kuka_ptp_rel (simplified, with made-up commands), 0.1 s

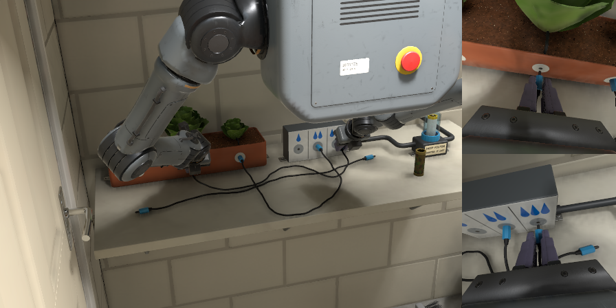R joints 32 41 -68 82 -1 -38 -107, 605 -246 56, 72 2 -69, 3 -100 0, 14. L joints 21 35 -51 81 3 -37 -124, 606 239 55, 75 -2 -66, -3 -100 0, 14. Torso joints 770. Base. Camera -895 410 785, 89 -18 -42, -22 -97 -5

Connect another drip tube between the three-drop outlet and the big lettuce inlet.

R: PTP_REL {A1 0.27, A2 -0.29, A3 0.09, A4 -0.64, A5 -0.27, A6 0.29, A7 0.00}
R: GRIP(0.0)
L: PTP_REL {A1 0.50, A2 -0.45, A3 0.03, A4 -0.75, A5 -0.30, A6 0.16, A7 0.00}
L: GRIP(0.4)
